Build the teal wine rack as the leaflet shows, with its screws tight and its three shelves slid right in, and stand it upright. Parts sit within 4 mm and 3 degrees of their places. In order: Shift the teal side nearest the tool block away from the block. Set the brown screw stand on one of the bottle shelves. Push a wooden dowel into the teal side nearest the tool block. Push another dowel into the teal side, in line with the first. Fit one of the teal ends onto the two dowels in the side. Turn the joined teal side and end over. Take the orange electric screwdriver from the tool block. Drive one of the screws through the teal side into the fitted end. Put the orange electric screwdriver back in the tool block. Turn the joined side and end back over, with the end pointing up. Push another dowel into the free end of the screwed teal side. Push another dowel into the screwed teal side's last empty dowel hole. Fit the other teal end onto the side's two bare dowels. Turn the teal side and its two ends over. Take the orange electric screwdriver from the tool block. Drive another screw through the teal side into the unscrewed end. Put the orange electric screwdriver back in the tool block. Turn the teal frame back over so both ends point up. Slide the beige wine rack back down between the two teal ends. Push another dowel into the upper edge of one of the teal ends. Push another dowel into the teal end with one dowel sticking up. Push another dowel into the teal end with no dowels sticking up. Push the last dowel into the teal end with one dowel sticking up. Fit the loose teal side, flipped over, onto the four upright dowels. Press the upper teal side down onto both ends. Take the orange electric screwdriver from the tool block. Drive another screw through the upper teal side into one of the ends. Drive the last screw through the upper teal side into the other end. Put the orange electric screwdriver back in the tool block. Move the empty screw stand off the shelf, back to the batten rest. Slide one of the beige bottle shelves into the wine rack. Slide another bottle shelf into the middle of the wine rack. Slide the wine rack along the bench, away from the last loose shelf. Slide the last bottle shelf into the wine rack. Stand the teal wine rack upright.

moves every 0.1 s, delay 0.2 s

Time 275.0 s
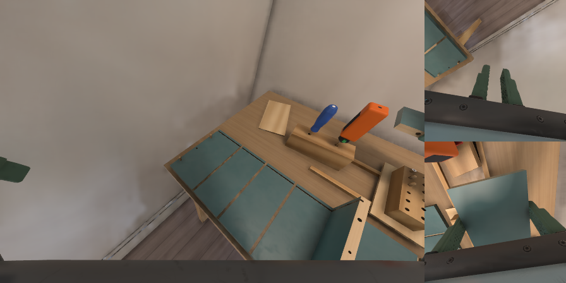C550 R639565312500600500571500570099e643531237 L436543268500598517400500501020e376485210 E500550

B497498493
B490496479
R501499498 B482493462
B475490447
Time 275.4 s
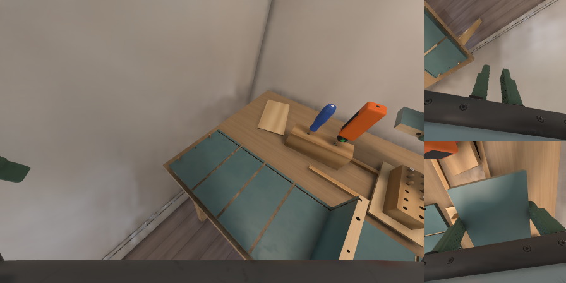C550 R639565311500600500571500570099e643530237 L436543268500599517400500501020e376485209 E500550

B470488437
B468488433
B469488435
B472489440
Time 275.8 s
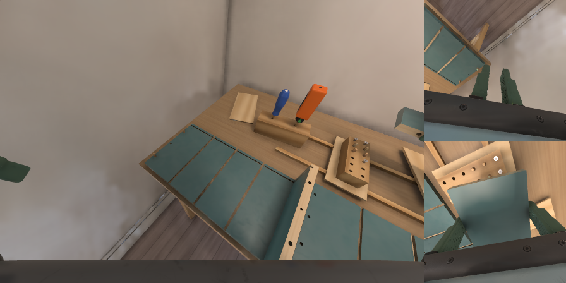C550 R639565312500600500571500570099e643531237 L436543268500599517400500500020e376485210 E500550

B477491451
R499499501499500499500 B484494466
B493497483
hold
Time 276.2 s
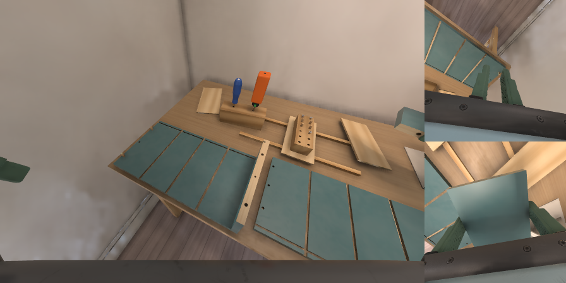C550 R639565312499600500571500570099e642531238 L436543268500598518400500500020e376485211 E500550

hold
hold
hold
R497494499500499500500 L504500504500500499518
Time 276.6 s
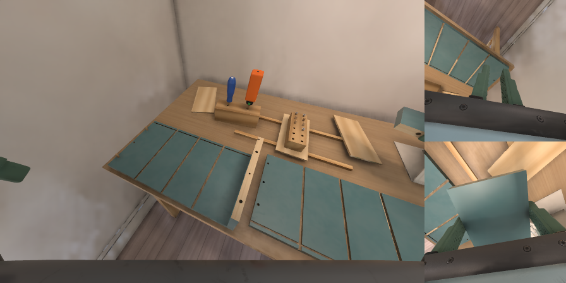C550 R639565312500600500571500570099e643531237 L436543268500598517400500501020e376485210 E500550

R493490500500497501500 L508502511499499497528
R484485500500493503500 L514503521498498495500
R474483498500489505500 L520503530498497493513e511491532
R462487497500483508500 L525504536498496491500e508498544
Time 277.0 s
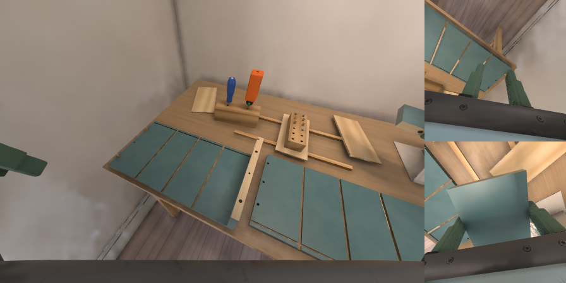C550 R636561312497600500567501574099e643530238 L439544273504599516400504499048e379482215 E500550

R454493496500479510500 L528505539497496490500e506504549
R449497495501478511500 L529505541497496490500e509507550
R447498495501477512500 L530505542497496490500e509512550
R446498495501477512500 L530504542497496490500e509517550
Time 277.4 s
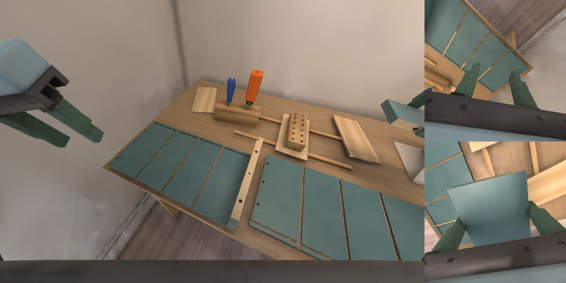C550 R617558310484599499543508590099e642529239 L451546289516598512402516493050e383482234 E500550

R446498495503477512500 L529504542496496490500e510519547
R446499495505477512500 L527504539497497490500e510521542
R446498495506478512500 L523503532497497491500e508521535
R446498496507478512500 L515502521498498494500e506514522
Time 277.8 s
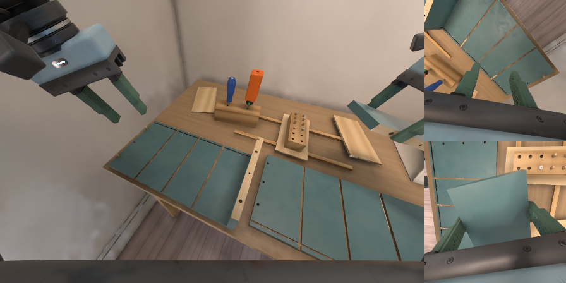C550 R594558308468594496508507599099e641529243 L463547307529596507405529486050e387490255 E500550

R447498496508478513500 L507501511e504506510
R447498495508479513500 L503500504501499499500
R447497495509480513500
R446497495510480513500e492502516
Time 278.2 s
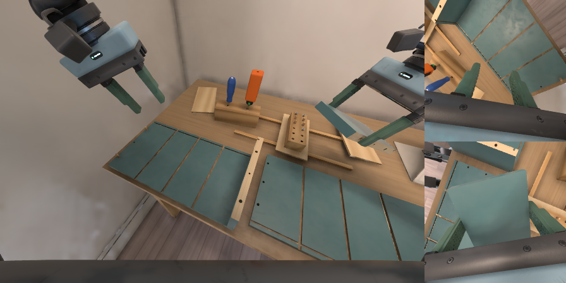C550 R571557306452588493476495597099e638530248 L468548313533594506407534483050e389493261 E500550

R446497496511481514500e491500516
R447497496512481514500
R447497496514482514500
R447497496515483514500
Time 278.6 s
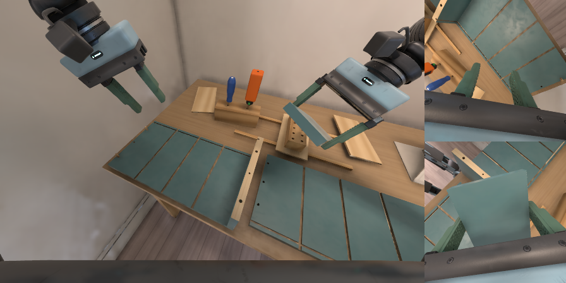C550 R548556304438578490452473583099e634530256 L468548313533594507408534483050e389493261 E500550

R447497496515484514500
R447497496515484514500e483509523
R447497496515484515500e479509525
R447497496516485515500e479512524
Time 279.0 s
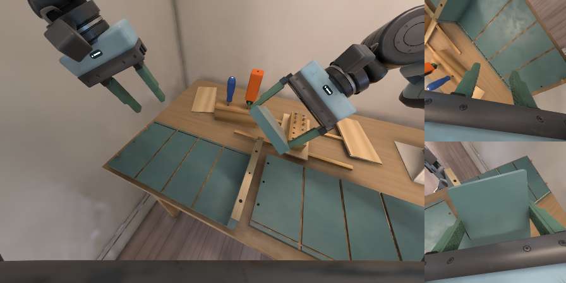C550 R526555302426566488441446561099e628534265 L468548313533594507408534483050e389493261 E500550

R447497497518487515500e478512523
R447496497519489515500
R448496497519489515500
R449498496518489515500
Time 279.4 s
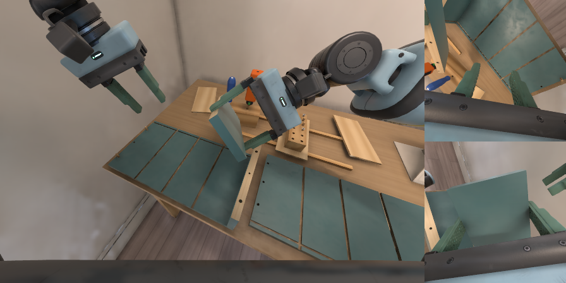C550 R503554301416553486446422532099e618539276 L468548313533594507408534483050e389493261 E500550

R451500497518490515500
R459508497515492513500e473522515
R468517498512494510500
R480527499508497506500
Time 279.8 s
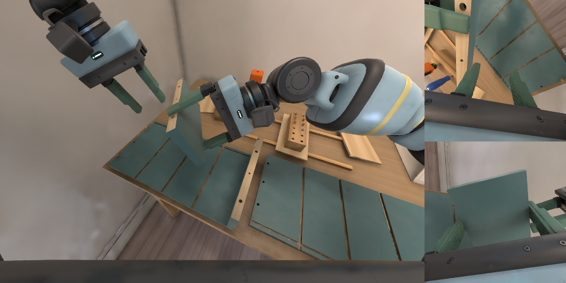C550 R483555299409539484460408503099e605548284 L468548313533594507408534483050e389493261 E500550

R489533500505498504500
R496529500
R499520500
R500510500
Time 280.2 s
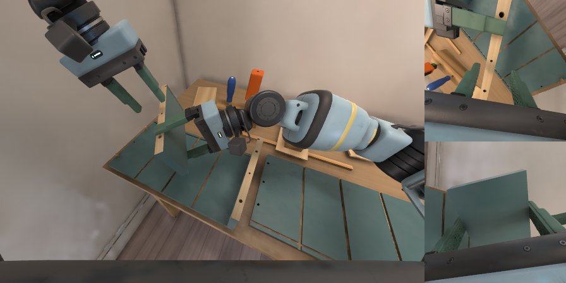C550 R477567298408534483466406495099e600559285 L468548313534594507408534483050e389493260 E500550

R500503500
hold
hold
L502504499
R500499500501500501500 L504510499499500500500
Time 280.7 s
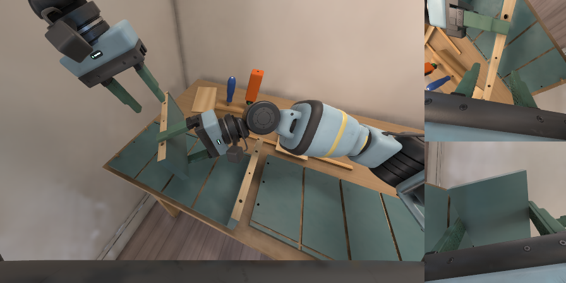C550 R477570298408534483466406495099e600561284 L468548313534594507408534483050e389493261 E500550

L507519499
L510525499
R500500500501500500500 L511528499e502513514
L511528500500500499500e500517515
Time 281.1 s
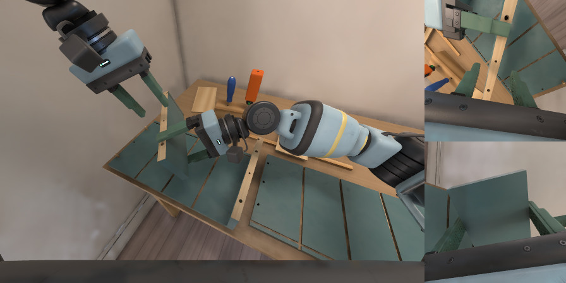C550 R477570299407534483467406494099e600561284 L470554312534594506408534483050e391494263 E500550

L510527501e503513513
L508524501
R501499500501500501500 L506517500
L504511500e502507506
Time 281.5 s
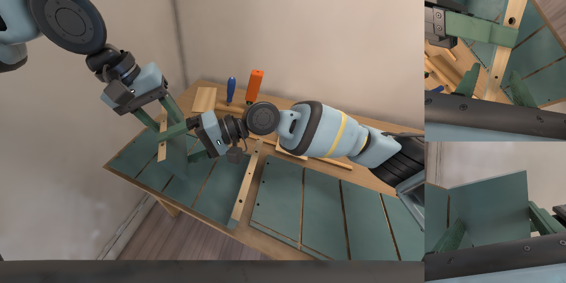C550 R477570299408534483466406494099e600561284 L475566312534594506408535483050e392500269 E500550

R500499500 L502505500e499507504
hold
hold
hold
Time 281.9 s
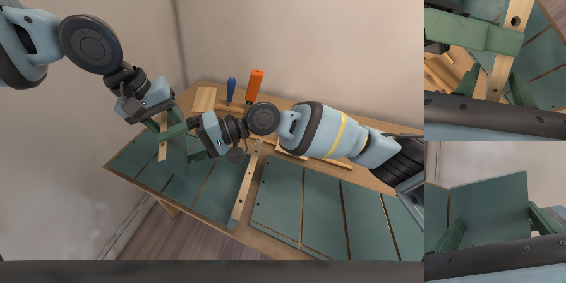C550 R477570299407534483467406494099e600561284 L476570313534594506408535483050e392502270 E500550

L500500500500500500460
L500500500500500500460
L500500500500500500460
L500500500500500500471
hold
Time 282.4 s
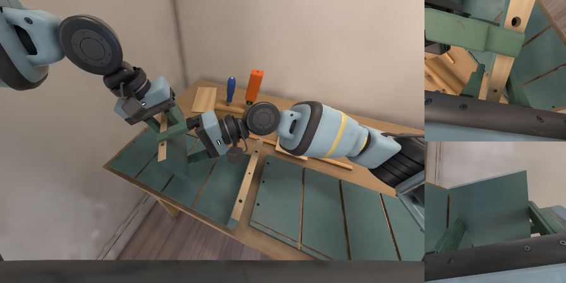C550 R477570299407534483467406494099e600561284 L476570313534594506408535483021e392502271 E500550

hold
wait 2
R500499500501500501506
hold
R501499500500500500510
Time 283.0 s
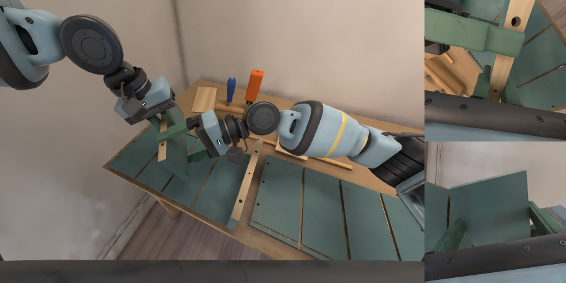C550 R477570299408534483466406494099e600561284 L476570313534594506408534483018e393502271 E500550

R504498500500500500508
R510497501
R519494503500500501503e514497493
R529491505500500499500 L499499500
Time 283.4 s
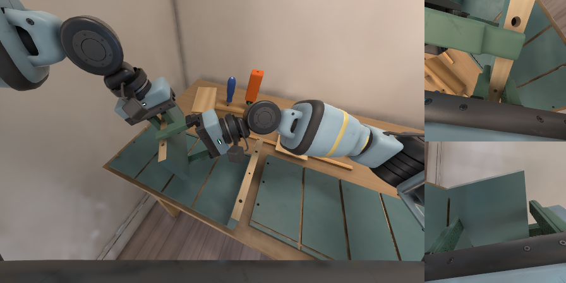C550 R478570299408534483466406494107e602561284 L476570313534594506408535483018e392502271 E500550

R537488507502500497500 L497499501500501501500
R541489507504500492500 L491500504500503502500
R542493507507501486500 L484502507501505504500
R541496506509501481500 L474504511502508505500
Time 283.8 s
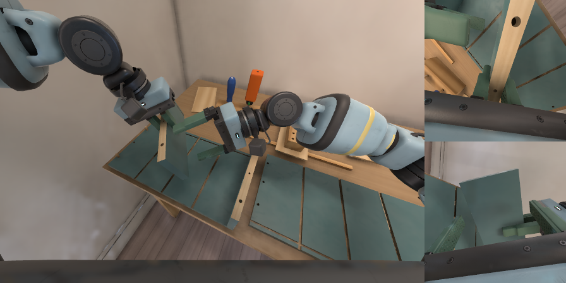C550 R491565301409537484463407492110e612556278 L475570313533594505407534484018e392503271 E500550

R541498506510500478500e516463491 L464505515503512507500
R541498506510500476500 L456506518503514509500
R542498506511500475500 L453507520502515510500
R543498506510500475500 L452508521502516510500
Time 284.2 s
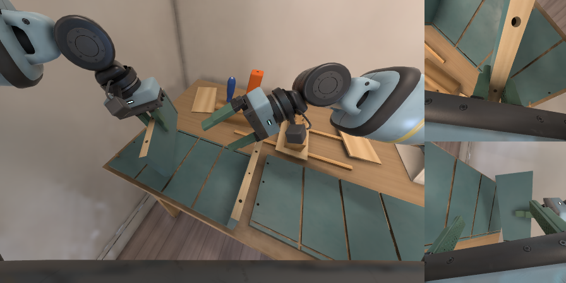C550 R509564304423563492439423481110e620542274 L462572318526596504403526499018e388506269 E500550

R544497506510499475500 L452507520502516510500
R543497506509499475500e502475494 L452507520501516510500
R543496505509499475500e501474494 L454509520500515510500
R543495506508498475500 L460513517500513509500
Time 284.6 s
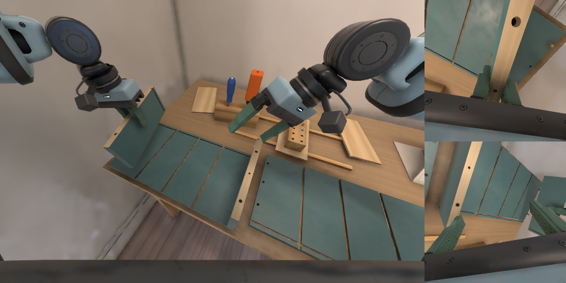C550 R528562306451587504416453471110e622531271 L442576327513599502403512522018e385509268 E500550

R542495506507498475500 L469519513501511507500
R535497505506499479500 L479521509500507504500
R523497503504499486500 L489516506500504502500e499511504
R513498501502499492500 L496509503
